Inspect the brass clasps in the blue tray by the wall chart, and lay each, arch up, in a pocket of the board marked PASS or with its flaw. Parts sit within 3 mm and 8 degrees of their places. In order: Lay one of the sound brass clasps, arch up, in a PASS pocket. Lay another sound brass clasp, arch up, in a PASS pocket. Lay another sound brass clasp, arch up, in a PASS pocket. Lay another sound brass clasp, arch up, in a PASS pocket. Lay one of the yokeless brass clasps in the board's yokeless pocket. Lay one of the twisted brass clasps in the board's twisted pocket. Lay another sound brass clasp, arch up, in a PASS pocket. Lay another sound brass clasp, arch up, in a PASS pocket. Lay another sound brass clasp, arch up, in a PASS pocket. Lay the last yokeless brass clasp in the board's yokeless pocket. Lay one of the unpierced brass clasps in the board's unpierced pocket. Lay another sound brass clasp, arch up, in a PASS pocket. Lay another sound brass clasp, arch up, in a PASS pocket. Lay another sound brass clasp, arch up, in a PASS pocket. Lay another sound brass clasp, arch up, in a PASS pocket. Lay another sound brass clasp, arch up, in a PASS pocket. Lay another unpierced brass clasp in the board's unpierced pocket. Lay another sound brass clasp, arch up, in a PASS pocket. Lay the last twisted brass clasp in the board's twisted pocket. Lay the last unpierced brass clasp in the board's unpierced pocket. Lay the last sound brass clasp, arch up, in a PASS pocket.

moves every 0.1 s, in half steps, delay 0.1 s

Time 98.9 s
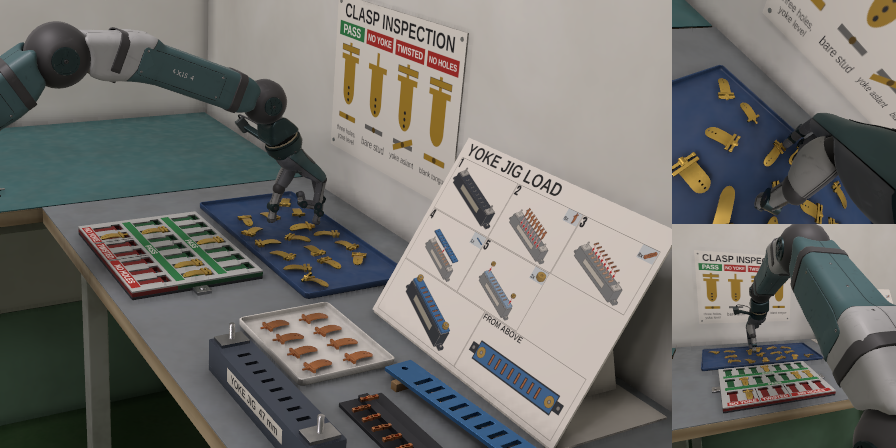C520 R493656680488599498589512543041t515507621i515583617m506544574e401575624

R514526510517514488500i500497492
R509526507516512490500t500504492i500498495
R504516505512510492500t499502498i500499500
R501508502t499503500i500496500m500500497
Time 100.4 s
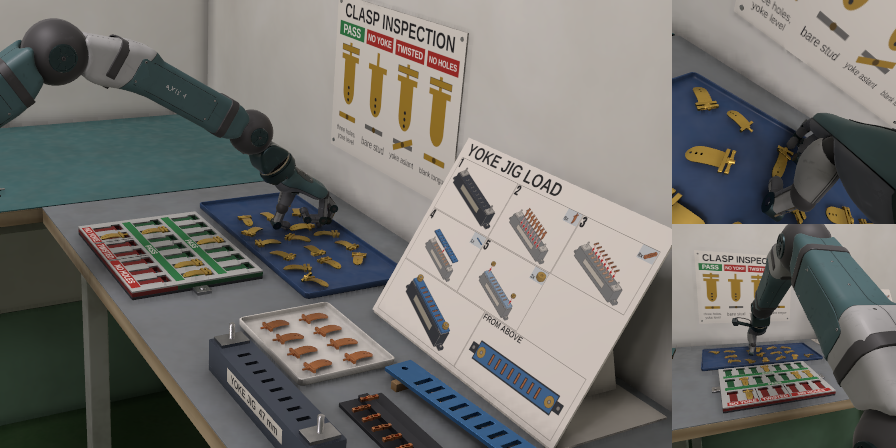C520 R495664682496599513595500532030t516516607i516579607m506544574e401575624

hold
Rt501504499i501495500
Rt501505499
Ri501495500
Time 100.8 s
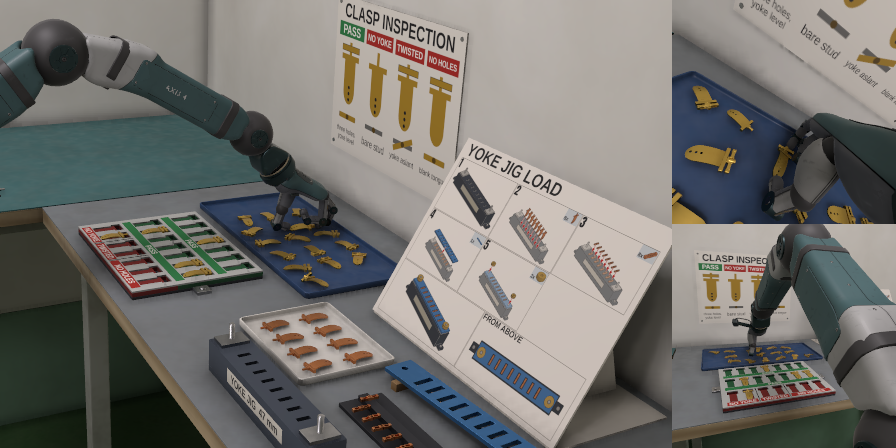C520 R495664682496599513595500532026t516518606i517575608m506544574e401575624

Rt499500500i500499500
Rt500502500i500498499m500500499
Rt500503500i500497499m500500497
hold
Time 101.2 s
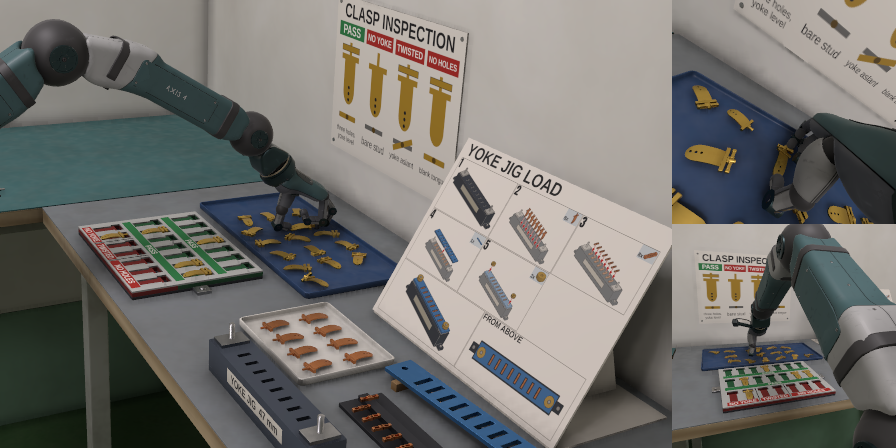C520 R495664682496599513595500532025t516519607i516574607m506544573e401575624

Rt500504499i500497499m500500497
Rm500500497
Rm500500497
Rm500500497
R500498500
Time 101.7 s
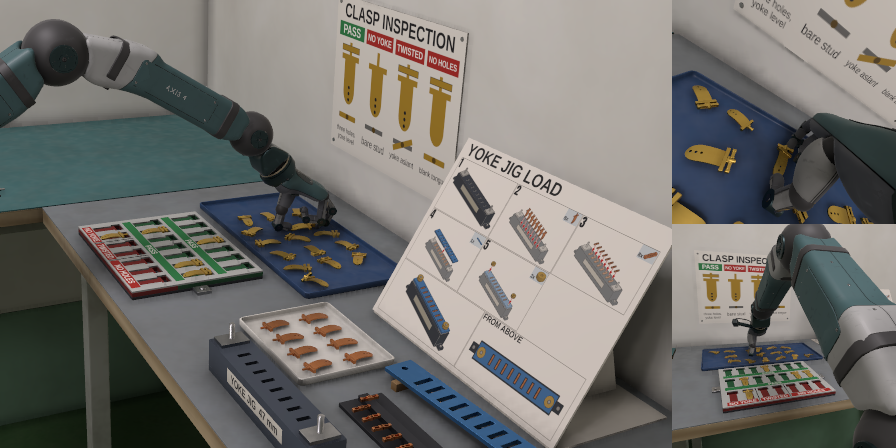C520 R495664682496599513595500532025t516519607i516574607m506544568e401575624

R500490500m500500497
R496480499
R480470490
R459470480498498501500
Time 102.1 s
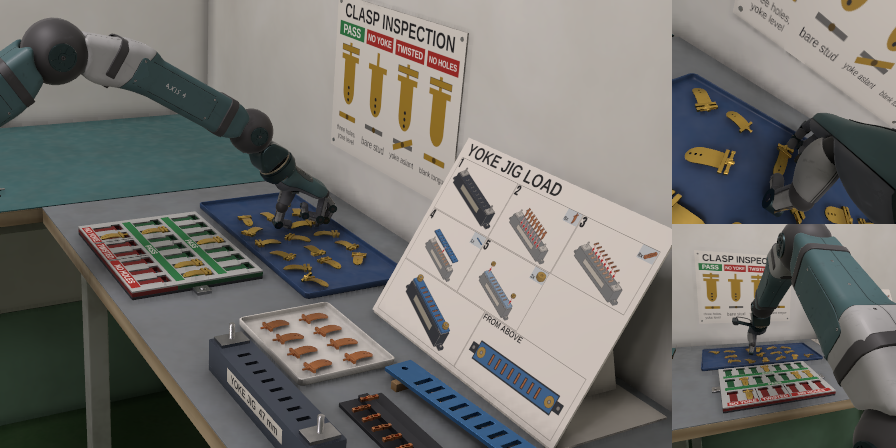C520 R494661682496599513595500532025t516519607i516574607m506544565e399572623

R434476468
R413488459498496501500
R400496452
R398498451498496501500
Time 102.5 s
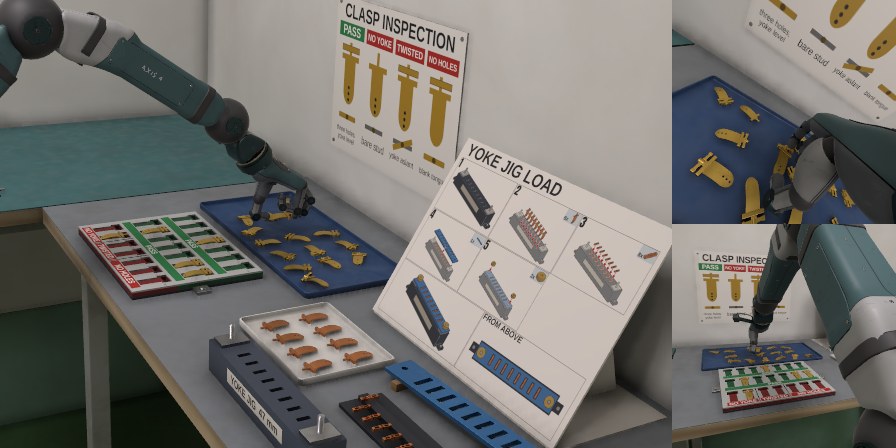C520 R480657675496599512594500534025t516519607i516574607m506544565e388559617

R398500451
R398500451498496501500
R396500452
R396500452498496501500
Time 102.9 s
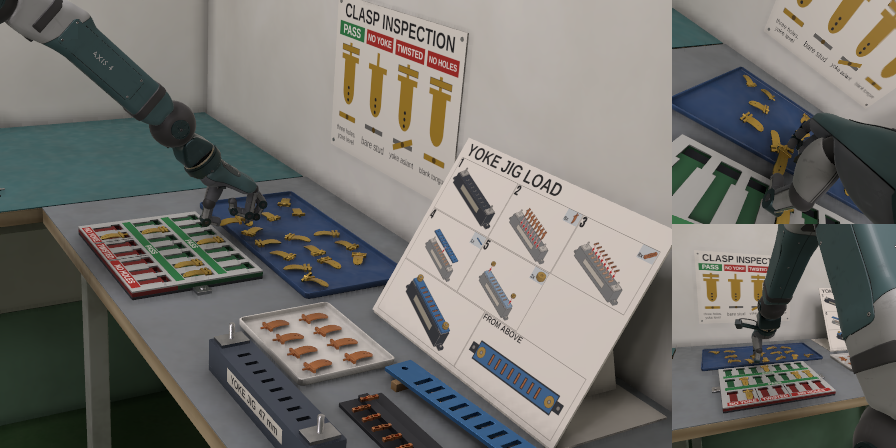C520 R459657665497599511593499536025t516519607i516574607m506544565e374549610

R396500452
R398500451498496501500
R400500452498496501500
R404500456496496501500
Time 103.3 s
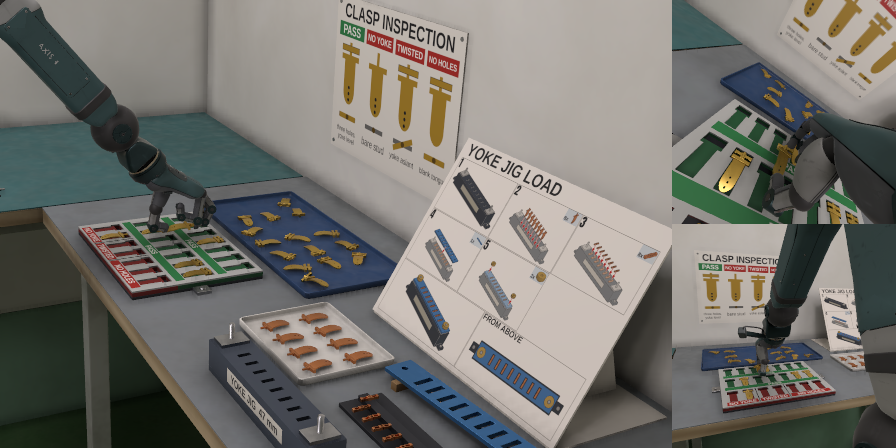C520 R438657654497599511592499538025t516519607i516574607m506544565e359542602

R417502464497496503500
R434504470499496503500
R457508481498498501500
R475512490
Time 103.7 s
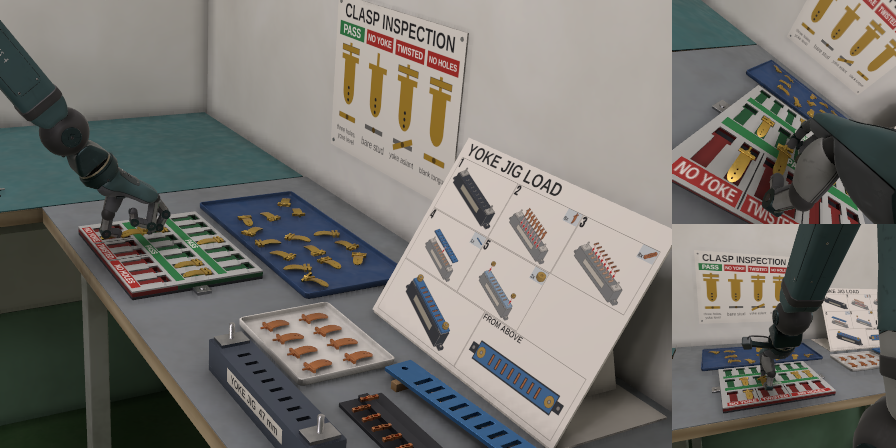C520 R422658647496599510591500541025t516519607i516574607m506544565e349540596

hold
hold
R500500500
hold
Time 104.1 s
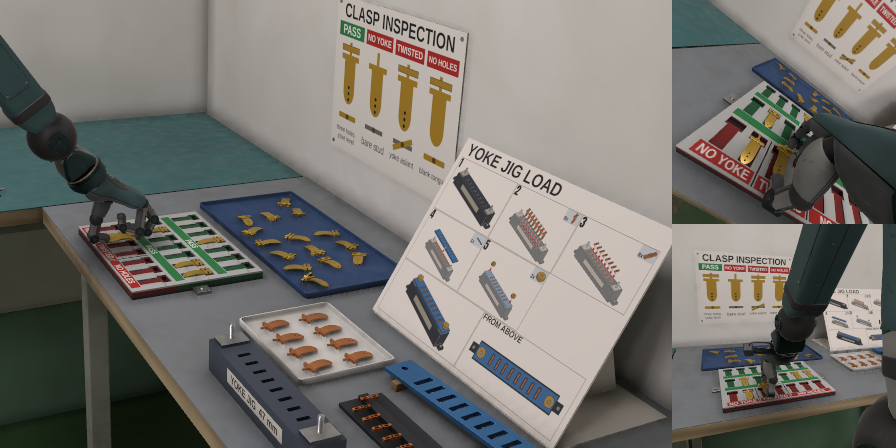C520 R420659646496599509591500541025t516519607i516574607m506544565e349540596

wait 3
R500504500500500500500
R500508500
R500510500
R500508500t500503499i500497500m500501499
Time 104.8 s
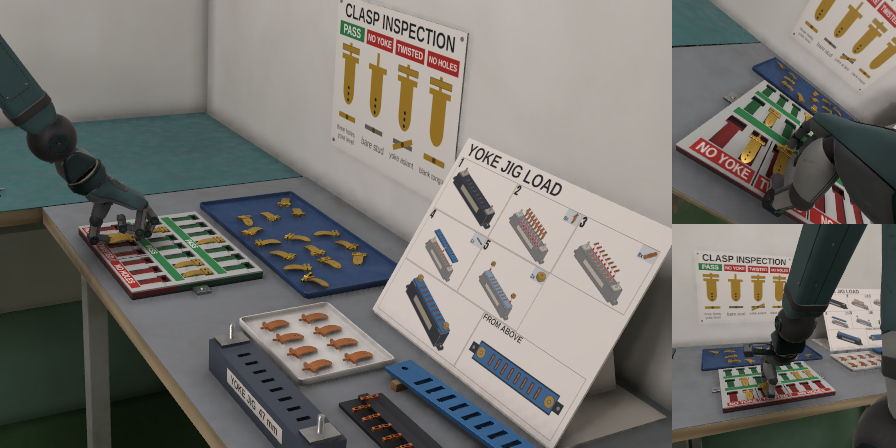C520 R420660646496599509591500541025t516519607i516574607m506544565e350540597

Rt500501500i500499500m500501500
Rt500499500i500501500m500499500
Rt499497501i499503500m500499501
Ri500503500
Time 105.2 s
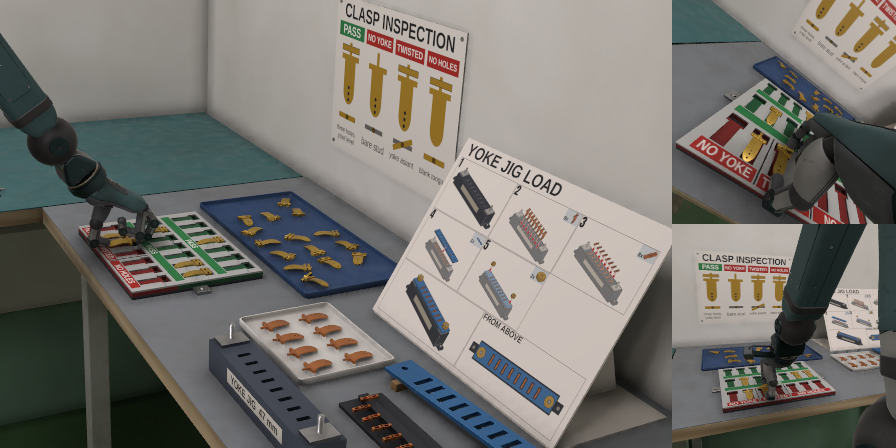C520 R420661646496599509591500541026t516518607i516575607m506544565e350540597

Rt500498500m500500502
Rt500499500m500500502
hold
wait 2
R500490500
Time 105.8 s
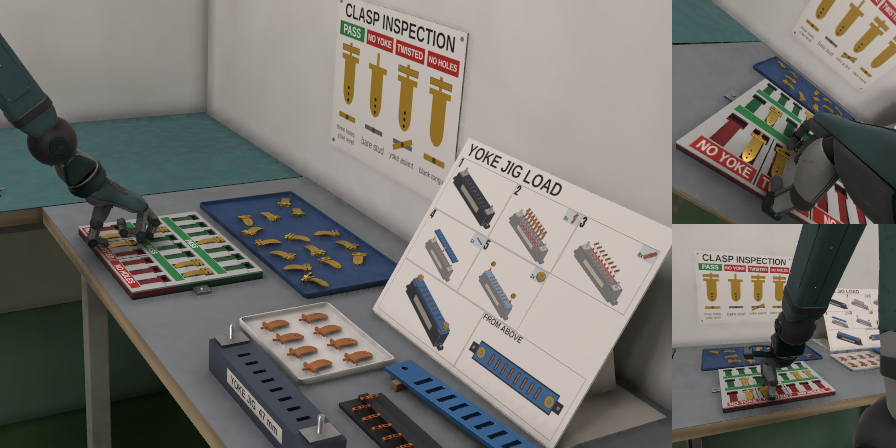C520 R420661646496599509591500541029t516516607i516578607m506543567e350540597

R501480504t500495505i499505507m500500501
R511466513498498501500t500491513i499515517m500500504
R524460526496494501500t497484516i499516516m500500505
R542468547496492501500t498487511i500510508m500500505
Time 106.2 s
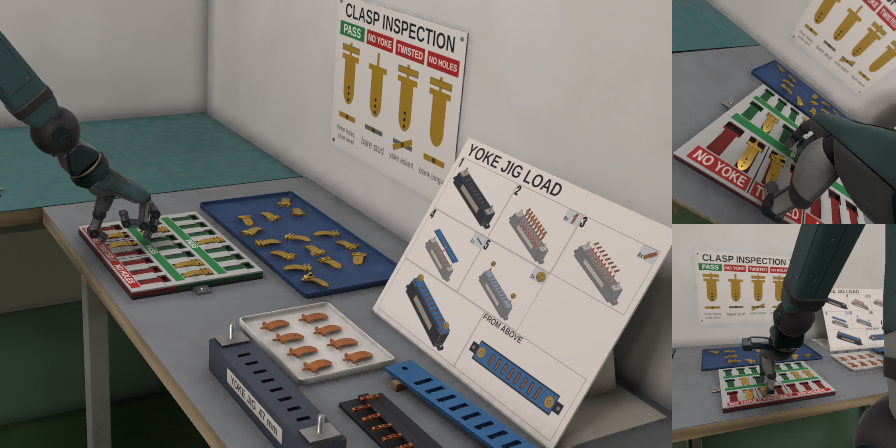C520 R422655648495600508590501543047t515506620i515593624m506543571e348540595

R559480566496490501500t503492504
R570492579494488502500t502498500
R574498582496488501500t500499500m500500501
R574500582496490501500
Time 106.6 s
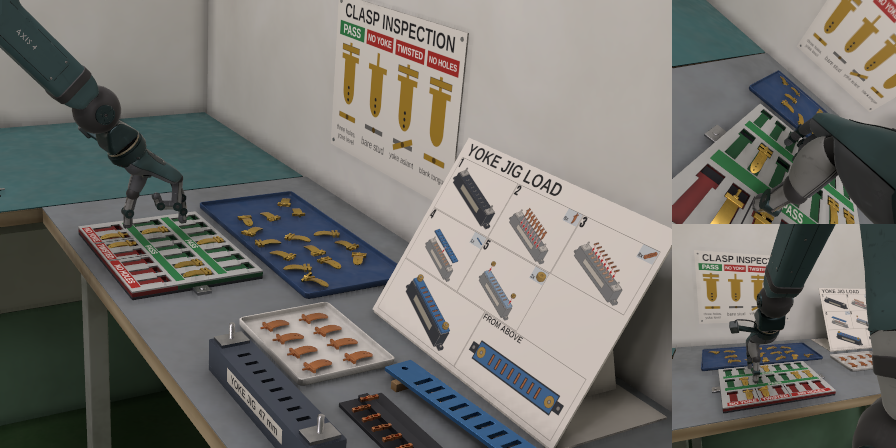C520 R435652663493600504587504550056t516499624i515596626m506543574e360543604

R575500582498492501500
R576500583497492499500
R574500584497490499500
R574500582496492499500
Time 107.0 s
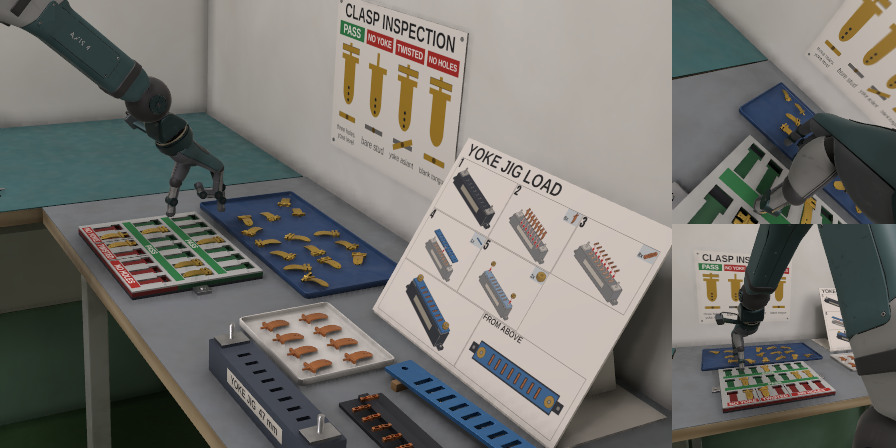C520 R451652680492600500583506555056t515498624i515596626m506543574e374551616

R574498582498492501500
R574498584497492499500
R574500582497492499500
R573500580498494501500
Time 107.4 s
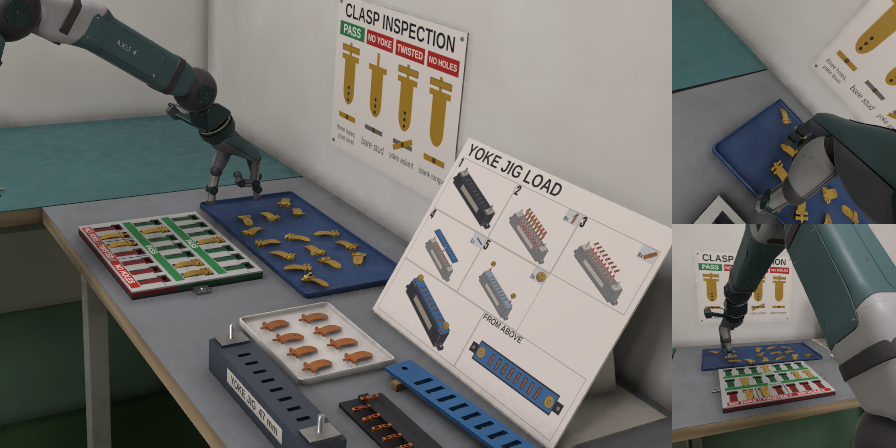C520 R466652697492600497580509559056t515498624i515596626m506543574e386563627

R569500575498494501500
R559502566497494499500
R548504553497494499500
R531508534497496499500
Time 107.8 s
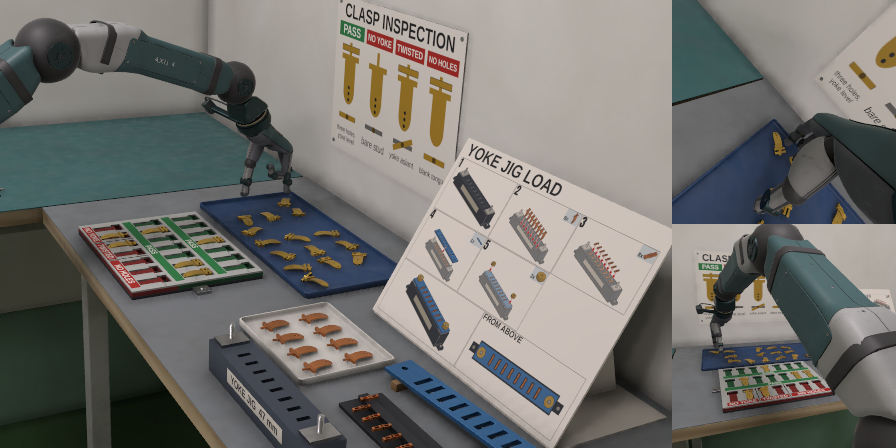C520 R479653710491599494577511562056t515498624i515596626m506543574e397581637

R517512517
R505508507499498498500
R501502502
hold
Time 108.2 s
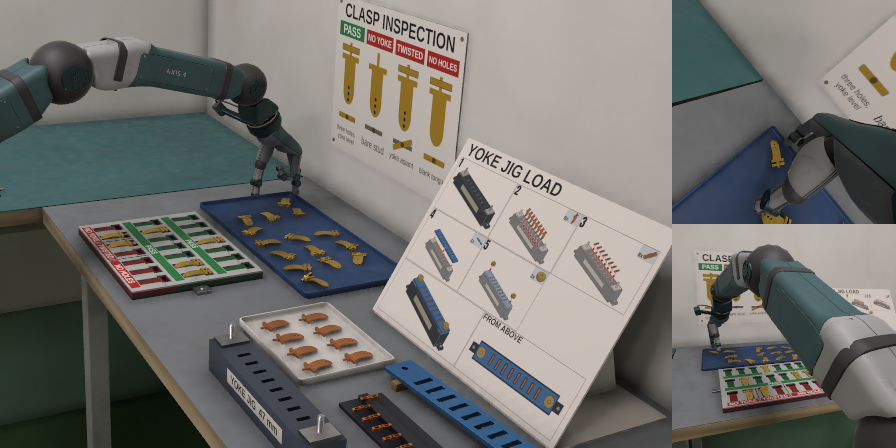C520 R481655713491599493576511564056t515498624i515596626m506543574e399586639

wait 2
R501510502
R501518502
R500518500
R498508501500500500500
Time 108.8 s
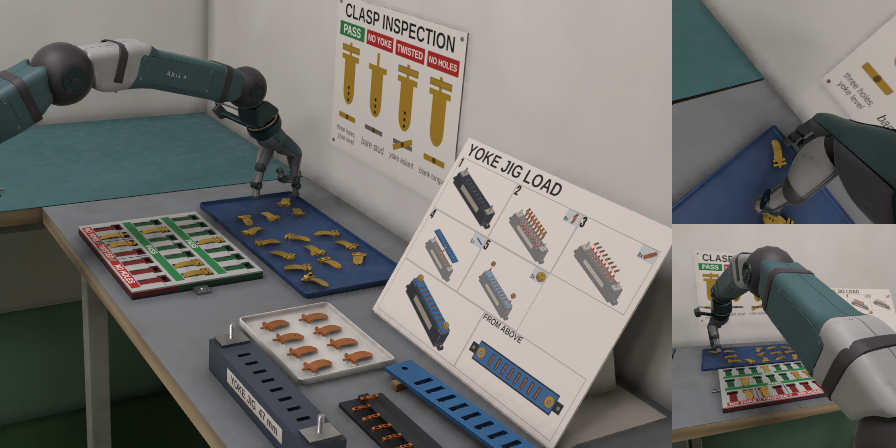C520 R481657713491599493576511564056t515498624i515596626m506543574e399587639

R486502503499498503500
R473500507
R465498504497496503500
R463496496495496504500
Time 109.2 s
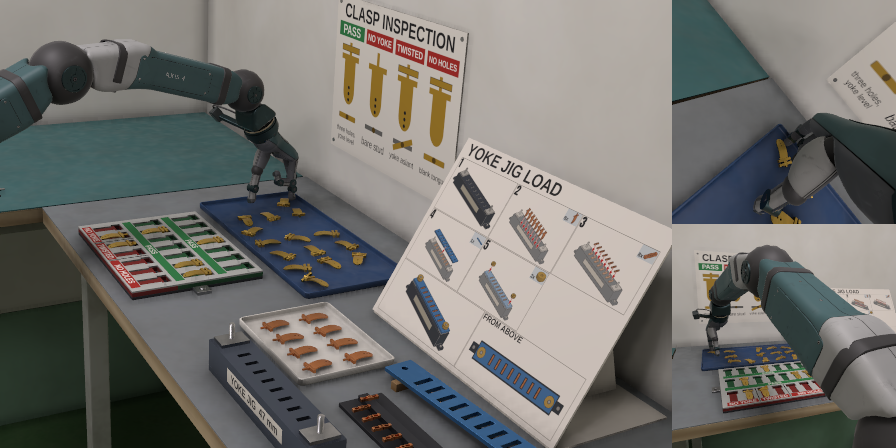C520 R477658714490599492575513564056t515498624i515596626m506543574e397584640

R464496489496498506500
R467498484496500506500
R471496478494500506500
R476496474494500506500
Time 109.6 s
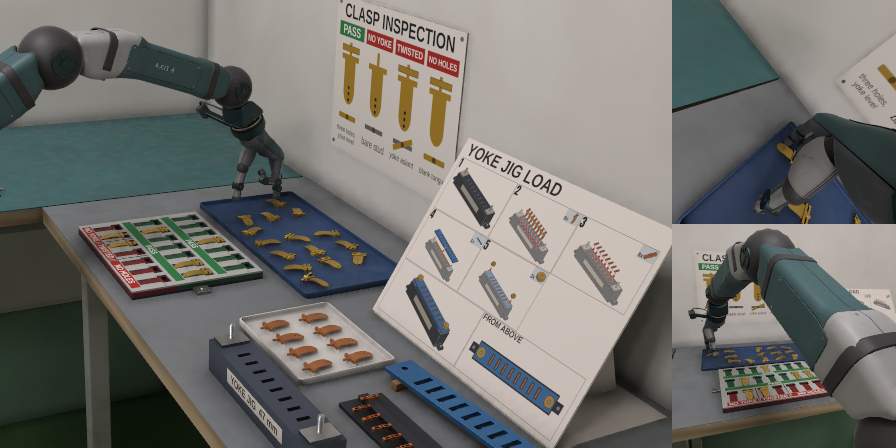C520 R470657711487598489574518565056t515498624i515596626m506543574e394578638

R482498468
R488500466498502501500
R492500471500504500500
R495498480
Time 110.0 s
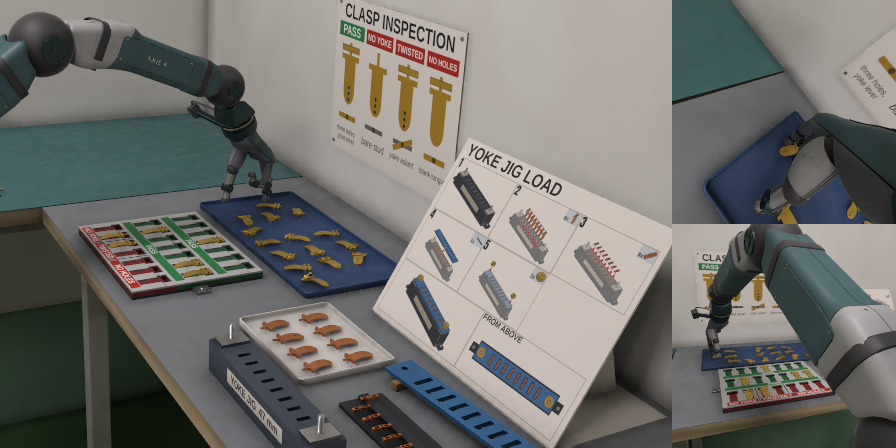C520 R467657704485598487574520564056t515498624i515596626m506543574e392573635

R499494490502504499500
R501490497504506499500t500505500i500495500
R511488502509514497500t501509496i500489491
R524492507515520495500t500511489i500489489
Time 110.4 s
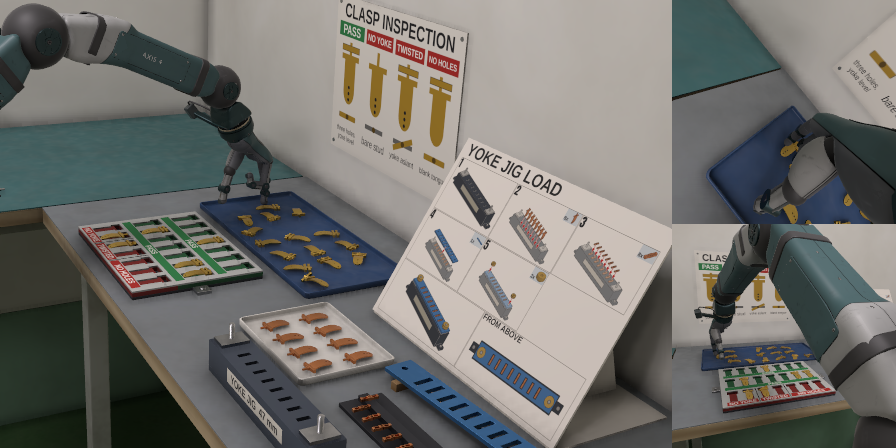C520 R467655703485598490577518562052t515501624i515592625m506543574e391571633

R534508511519524493500t501512484i501490484
R539522514521524495500t500508494i500499500
R536526513521522495500t499504498i500495497m500500497
R531522510521520495500t499500497i500499498m500501500
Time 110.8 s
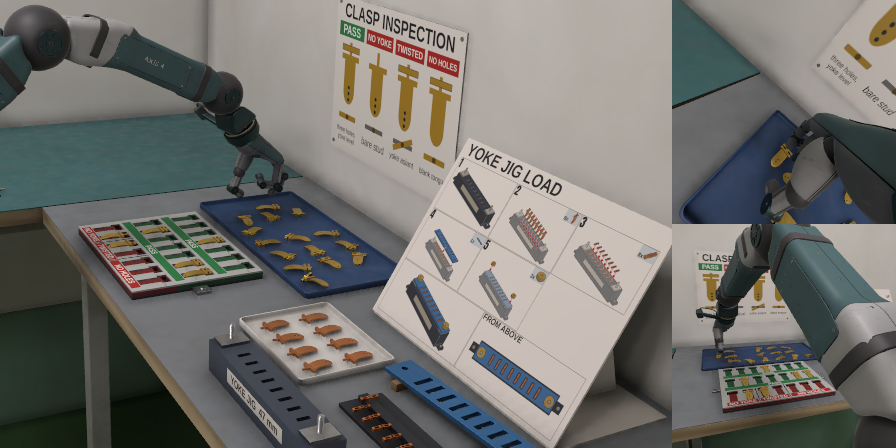C520 R474657706488599506586508550033t516515612i515581615m506543574e393573633

R521516505518518496500t500502497i501498497m500501500
R511512502514512497500t500503498i500499500m500500497
R504506499508506497500i500498500m500500497
Rm500500497
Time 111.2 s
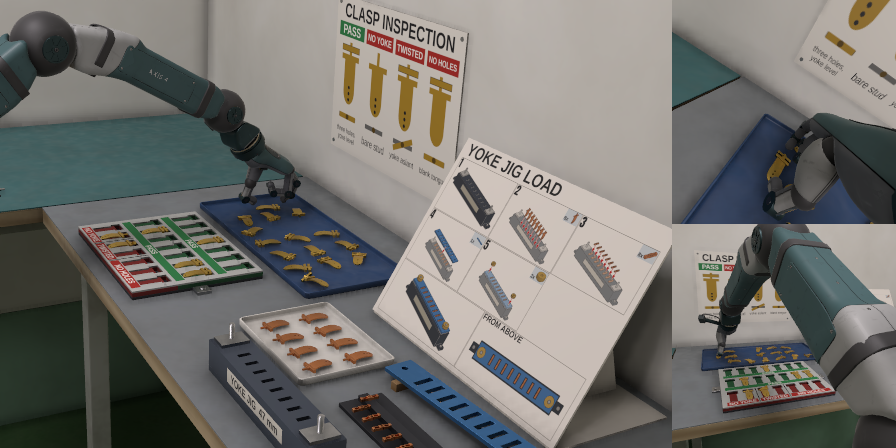C520 R477661708492598518591500540029t515517610i516578612m506544571e394574633

Rm500500497
R500500500t500500499m500500497
Rm500500497
Rm500500497
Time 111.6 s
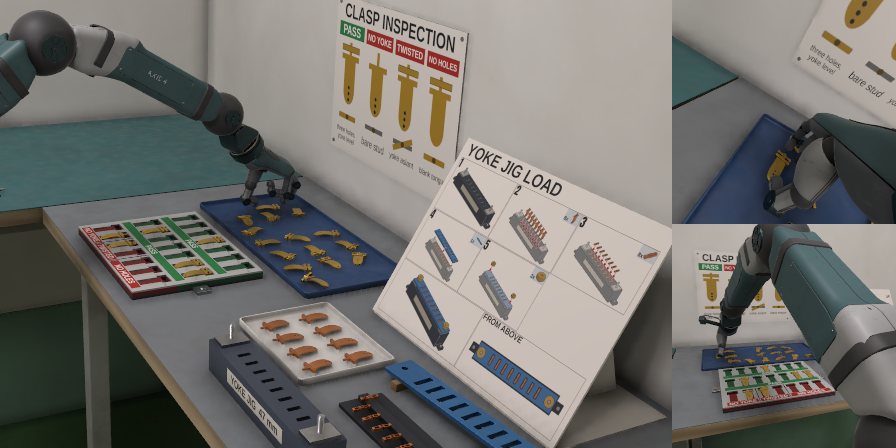C520 R478661707492598518592500540027t515518609i516577611m506544567e394574633

Rt501498498i500502496m500500507
Rt501498500i500502500m500500507
Rt500498499i500501498m500500507
Rt500501500i500499500m500500502
R500498500t500503499i500497499m500500497
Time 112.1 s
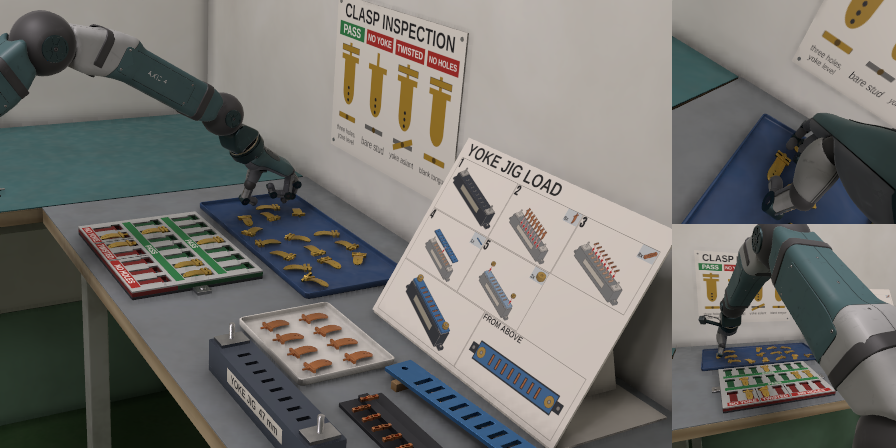C520 R478661707492598518592500540029t516516608i516578609m507544574e394574633

R500492500496496501500t500499500i500501500m499500500
R500482500492492503500t500500501i500499500
R497470492482486504500t501497507i499504506m500500501
R495462480477480506500t501490514i499511514m500500501
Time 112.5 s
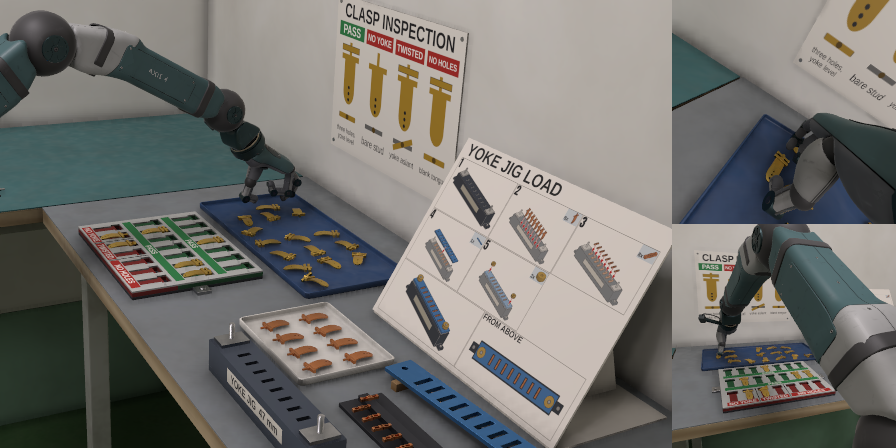C520 R477657707490599512589504545029t516516610i515578611m506544574e394574633

R492470465473476507500t499483514i500514514
R488486455474476509500t499485509i501513509m500500501
R489496462477480508500t501492503
R493498475485486505500i500503501
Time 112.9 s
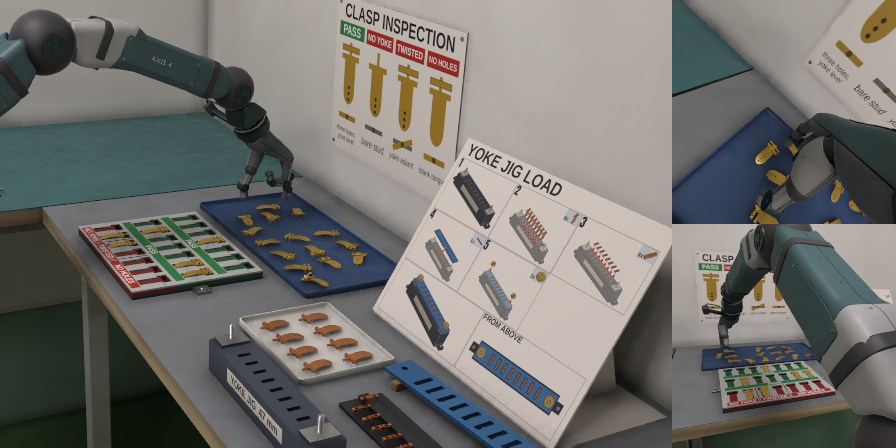C520 R475654699485599493581516556054t516500624i515595625m506543574e394573632

R496500489492492503500t500498500
Rt498499500
Rt498499500
hold
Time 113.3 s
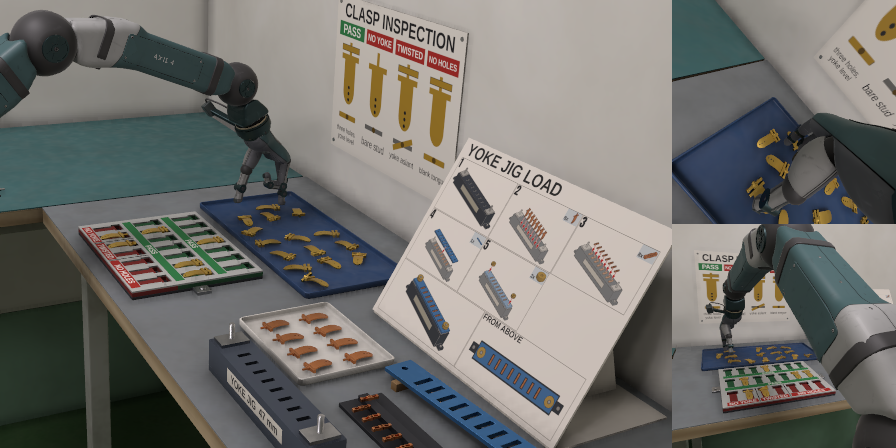C520 R475653697484598488578520559057t515498625i515596626m506544574e394573631

hold
R499510498
R499518498
R500518500498500501500
R501510502
R498504513500498500500
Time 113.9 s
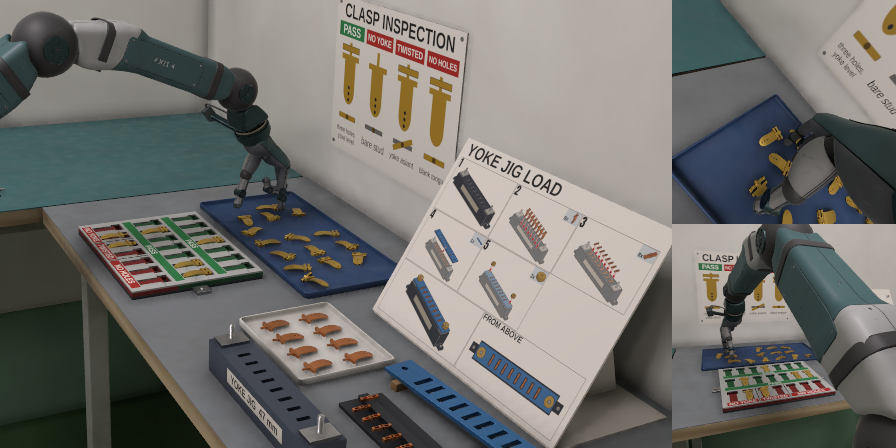C520 R475656697483598487578521559057t515498625i515596626m506544574e395574632

R496500525
R497494520502500499500
R500488511508506497500t500505500i500496500
R505492513515514495500t500509496i500490493
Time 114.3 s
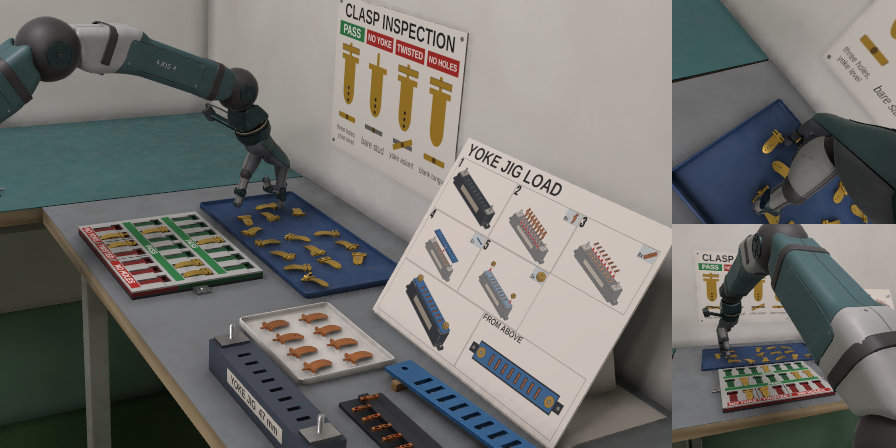C520 R474656700484598488578520559057t515498625i515596626m506544574e395575633

R507504525523520492500t500511490i500490492
R511520532525524491500t501512484i501488483
R510526528527522493500t501509493i500497498m500500499
R507524519523518494500t499504500i500495497m500500497
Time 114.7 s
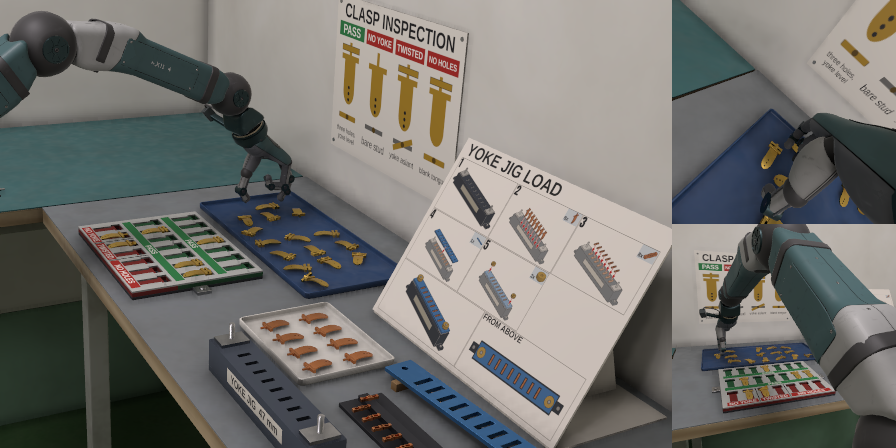C520 R476658706488599506587507549033t516513612i516580613m506544574e394574633

R503518509518514496500t500501495i500498494m501500500
R501510504509508497500t500501496i500499497m500500501
Rt500502497i500500501m500500498
Rt499498501i500501500m500500501
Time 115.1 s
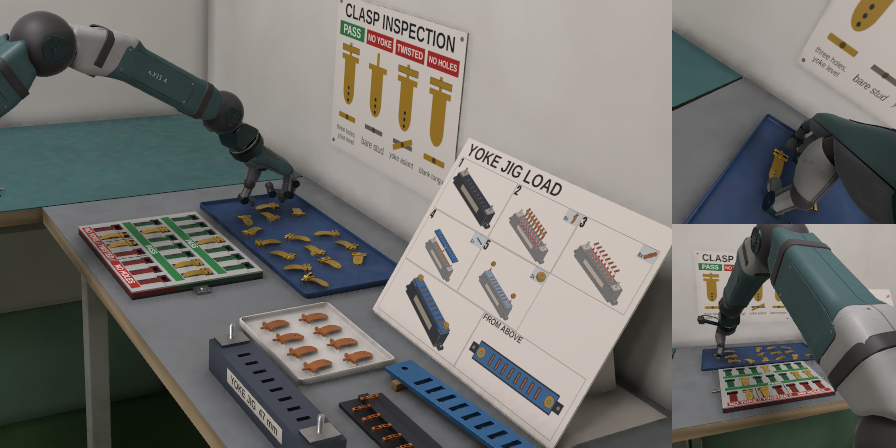C520 R477661708492598517591500542030t516516609i515579611m506544574e394574633

R500498500500500500500t499500501i500497497m500500499
Rt500501500i500497497m500500497
Rt501500497i500501497m500500501
Rt500500499i500501500m500500502
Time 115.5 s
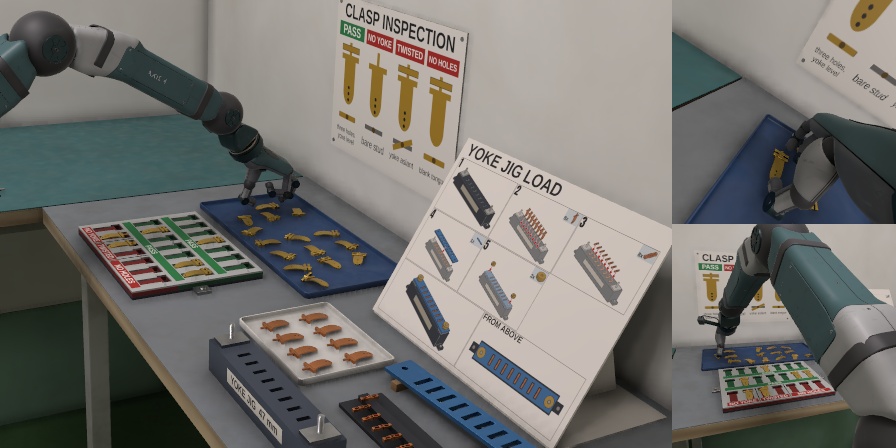C520 R477661708492598517591500542028t516516609i516576609m506543571e394574633

Rt500499498i500502499m500500503
hold
hold
R500510500495494498500
R501518502490488497500
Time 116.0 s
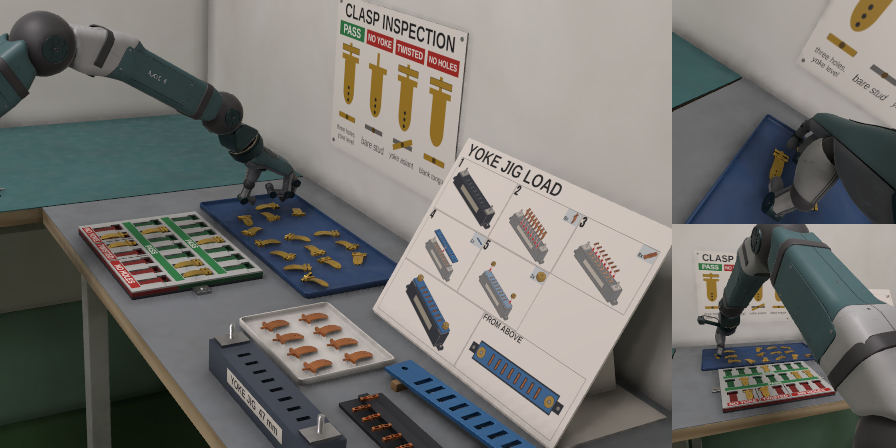C520 R477661708492598516590500544030t516515607i516578608m506543574e394574634

R501518502492490496500
R500512500
hold
hold
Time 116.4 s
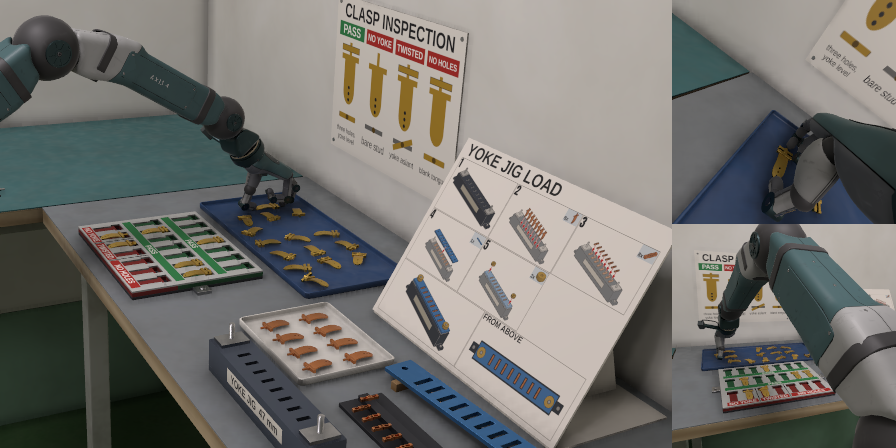C520 R477664708493599512588500548030t516516607i516578608m506543574e395576634

Rt501504499i501495500
hold
Rt501505500i501495500
Rt500501500i500499500
Rt500502499i500497499m500500499
Rt500503499i500496499m500500497
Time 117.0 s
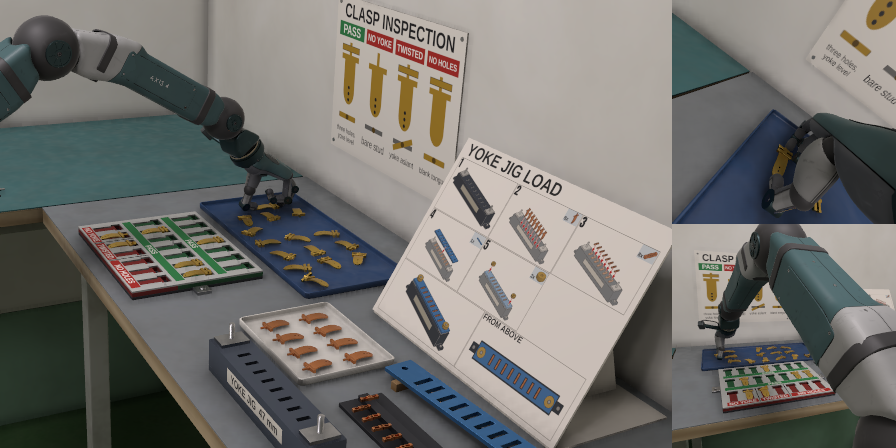C520 R477664708493599512588500548026t517518607i517575608m506543574e394576634

hold
Rt500504499m500500497
Rm500500497
Rm500500497
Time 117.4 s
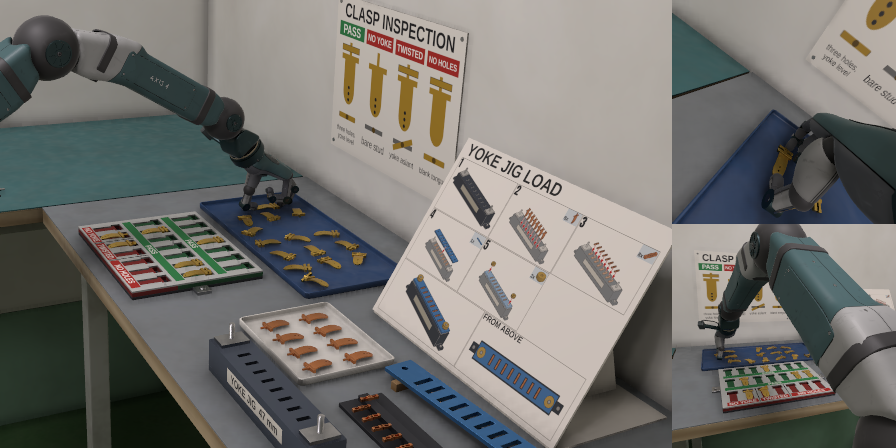C520 R477664708493599512588500548025t517519607i516574608m506544570e394576634

hold
R500500500m500500497
R500490500
R497480497
R480470486m500501498
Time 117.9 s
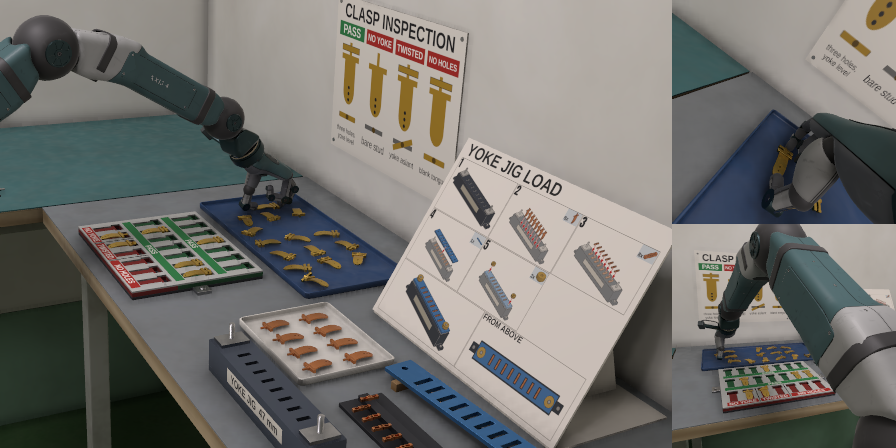C520 R477663708493599512588500548025t517519607i516574608m506544566e394575634

R460470472501502502500
R436476457503502501500
R417488445
R406496438
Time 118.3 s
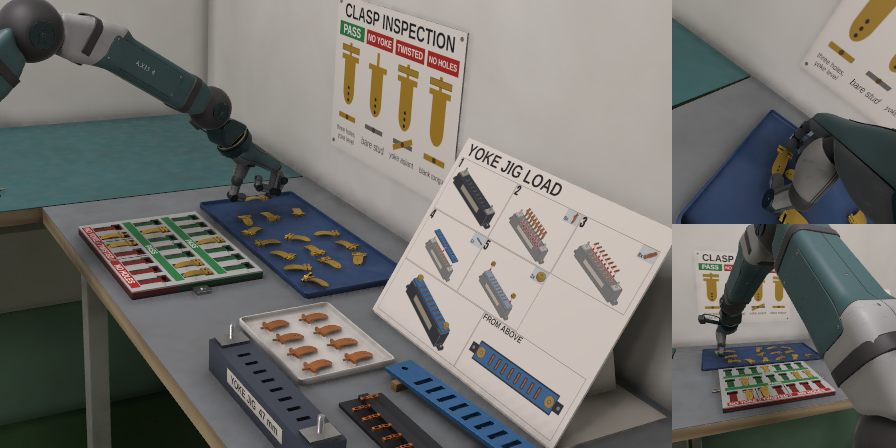C520 R467658701493599514588500547025t517519607i516574608m506545565e385562627

R403498435501500502500
R403500435
R403500435501500502500
R403500437
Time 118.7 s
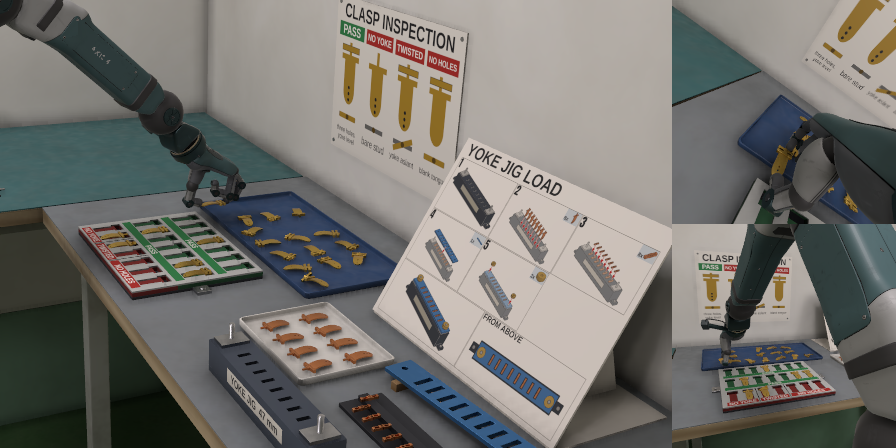C520 R448657688493599515588499547025t517519607i516574608m506545565e373551618

R408500439501500502500
R420502448
R437504459501500504500
R458508472
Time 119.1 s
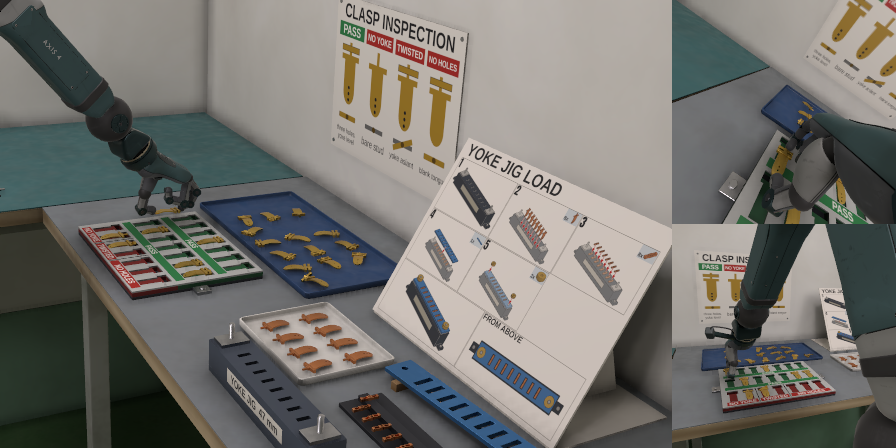C520 R430657676493598516588499547025t517519607i516574608m506545565e362544609

R476512485
R490508495
R497504499
hold
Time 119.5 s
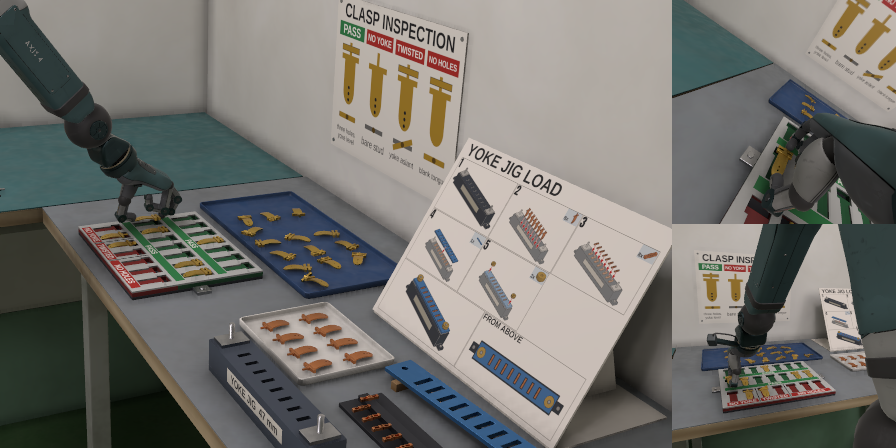C520 R425659673492598516589500546025t517519607i516574608m506545565e360544608

hold
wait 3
R501504502497496499500
R501508502495494498500
R500510500
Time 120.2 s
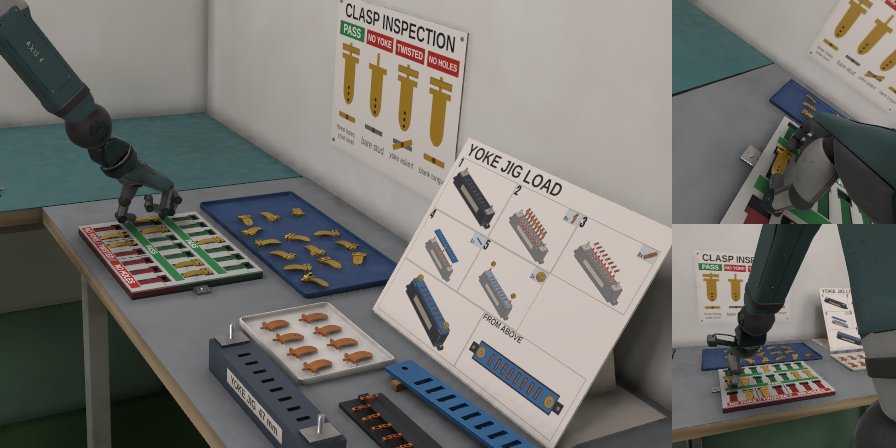C520 R426660673492599514588500548025t517519607i516574608m506545565e361544609

R500508500t499502499
R498504501500500500500t500501500i500499500
Rt500499500i500501500
Rt499497501i500503500
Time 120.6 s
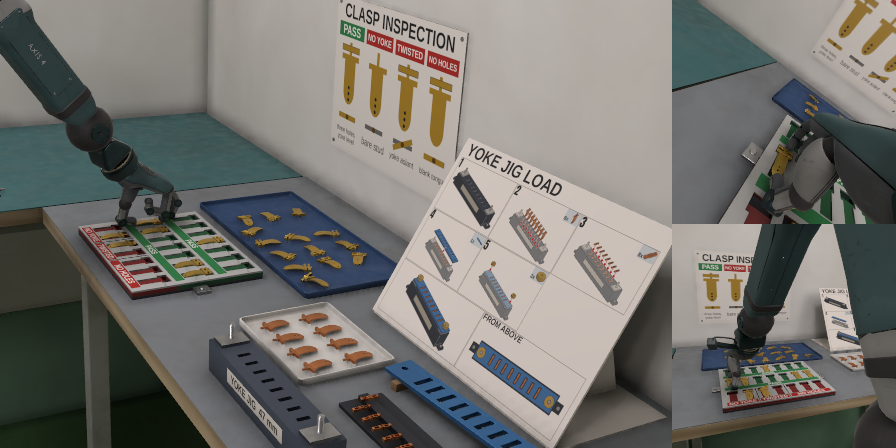C520 R425661673492599514587500549026t516519607i516575608m506545565e362544609

Rt499497501
Ri500503500m500499503
Rt500499500
Rt500499500
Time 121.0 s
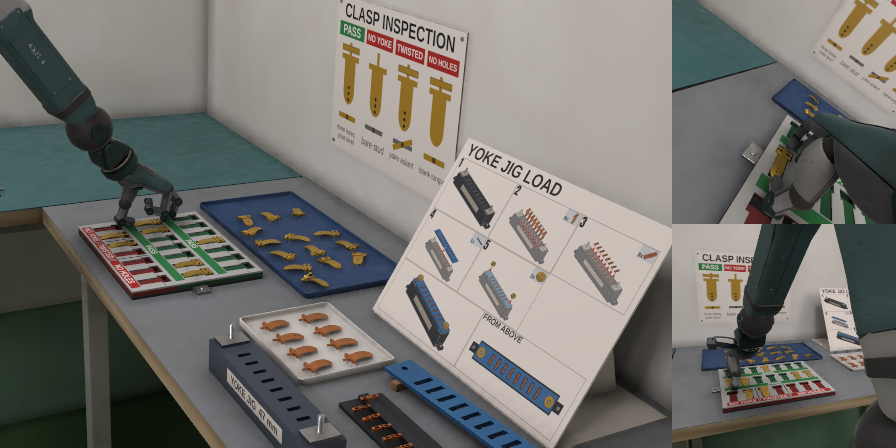C520 R425661673492599514587500549029t516516607i516578608m506544567e362544609

hold
hold
R500492500498498501500
R503480501496496501500t500495505i499505507m500500502
R516466503494496500500t500490513i499515517m500500504
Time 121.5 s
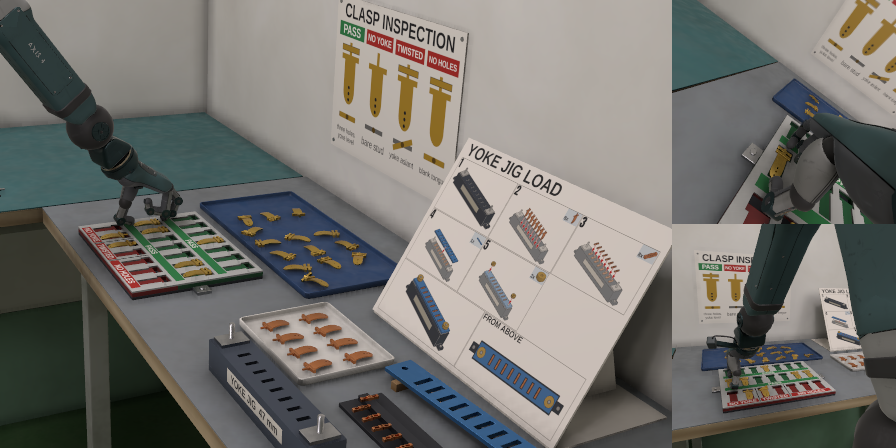C520 R426659673491599512587501550032t516515609i516580610m506544568e361544609

R532458508490494501500t497484515i499516515m500500505
R560464515489496504500t498487511m500500504
R585478519487498505500t500493505
R603490521489500504500t503499501
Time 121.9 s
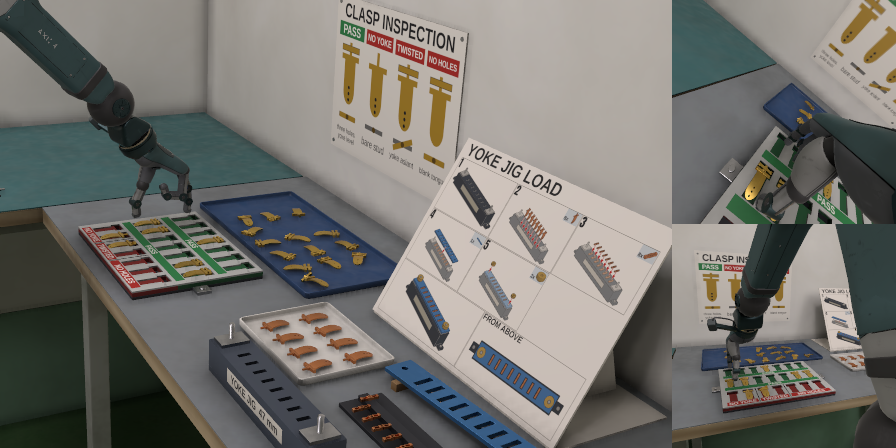C520 R437652675489599504585507552056t514498624i515596625m506543573e365546611

R609494521489500504500t501499500m500500501
R607496520489498504500
R602498519489496504500
R588500516491496503500
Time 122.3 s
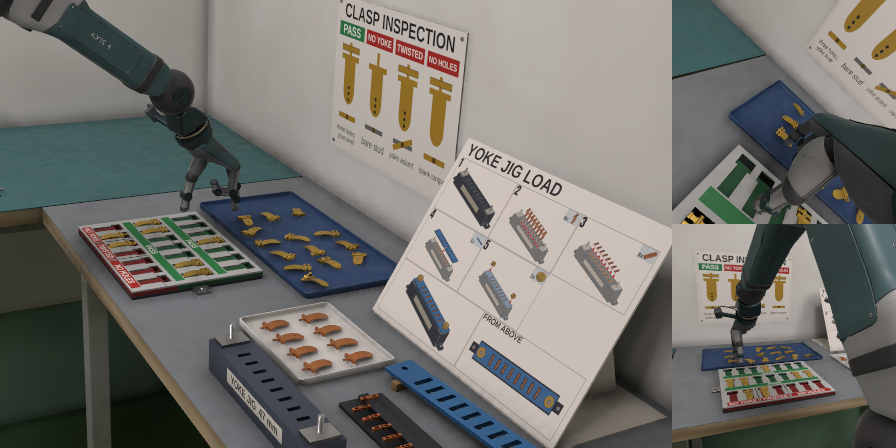C520 R458652680485599495584515552057t515498624i515596625m506543574e380554618

R570502511491494503500
R543508508492494503500
R523512505494494502500
R509510501
